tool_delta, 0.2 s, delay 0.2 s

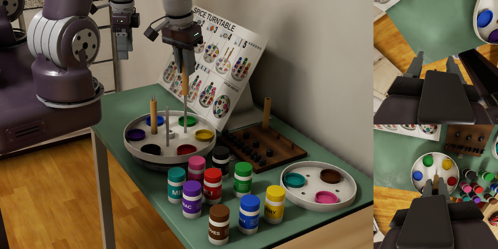R 0 469 1149, 12 98 13, 76 0 -65, 17. L -182 503 1368, 1 100 0, -8 0 -100, 60. Base. Camera 704, 0 48 88, 100 0 0

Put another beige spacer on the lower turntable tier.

R496499526500500500483 L500500500 B500500500
